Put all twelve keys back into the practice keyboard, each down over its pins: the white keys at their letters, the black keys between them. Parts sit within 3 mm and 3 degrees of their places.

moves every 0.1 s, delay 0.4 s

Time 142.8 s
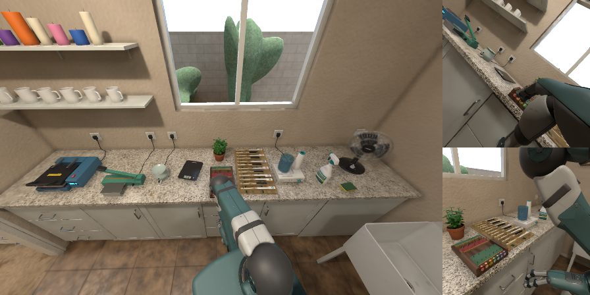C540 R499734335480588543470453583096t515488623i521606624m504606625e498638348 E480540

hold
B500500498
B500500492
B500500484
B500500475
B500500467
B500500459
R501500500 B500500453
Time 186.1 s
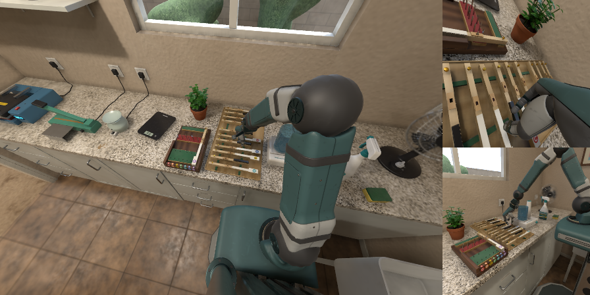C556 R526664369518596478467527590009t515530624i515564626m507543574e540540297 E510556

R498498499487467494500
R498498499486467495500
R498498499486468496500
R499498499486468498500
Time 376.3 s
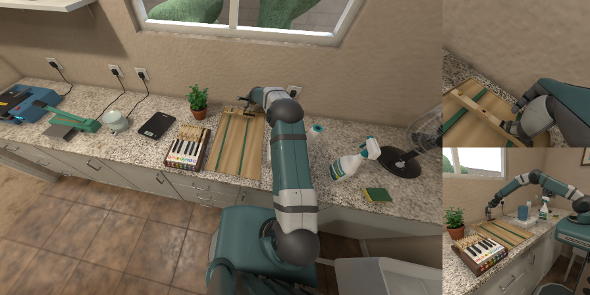C556 R538667441482598504522500598009t515530624i515564625m506544575e546577331 E510556

R500507500
R500504500
hold
hold
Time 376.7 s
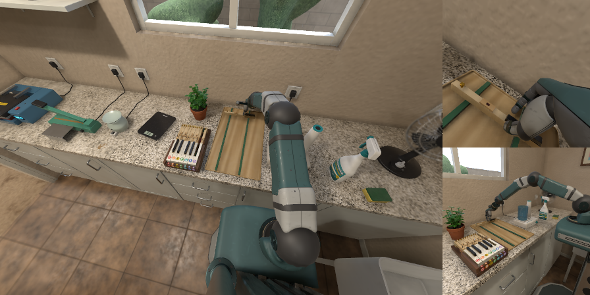C556 R538675441482598504522500598009t515530624i515564625m506544575e546581333 E510556

Rt500504500i500495500
hold
Rt500504500i500494500
Rt500504500i501494500
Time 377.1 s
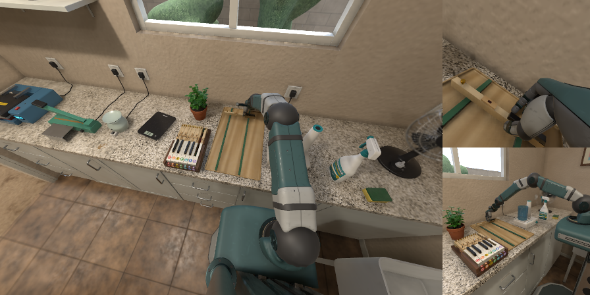C556 R538677441482598504522500598009t515530624i515564625m506544575e546582333 E510556

Rt500504500i501494500
Rt500499500i500498499
Rt501504499i501495498m500500499
Rt501508497i501492496m500500497
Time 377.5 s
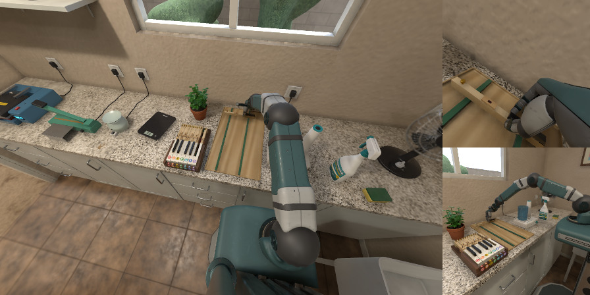C556 R538677441482598504522500598002t515534624i516559626m506544575e546582333 E510556

R500499500t501511496i502490496
R500493500m500500497
R500485500t501510497m500500497
R500475500m500500497
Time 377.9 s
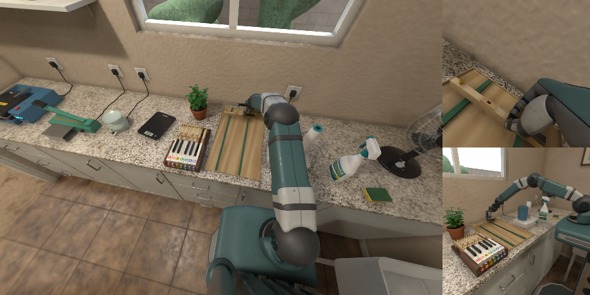C556 R538677441482598504522500598001t515534624i516556625m506544574e546582333 E510556

R500468500m500500497
R500471500
R500479500m500500497
R500489500
